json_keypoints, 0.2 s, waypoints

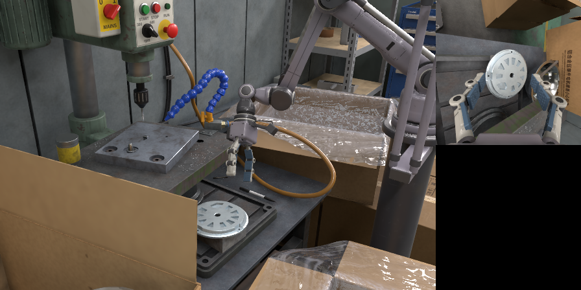R 360 288 161, -29 55 -79, 2 82 56, 83. Camera -205 1129 726, 55 -72 -42, -79 -61 1
{"arm": {"points": [394.9, 222.2, 255.7, 359.1, 245.0, 132.1, 361.0, 330.2, 190.5]}}

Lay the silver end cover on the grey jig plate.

{"arm": {"points": [414.5, 217.3, 217.8, 374.6, 251.6, 98.2, 377.8, 330.8, 164.5]}}
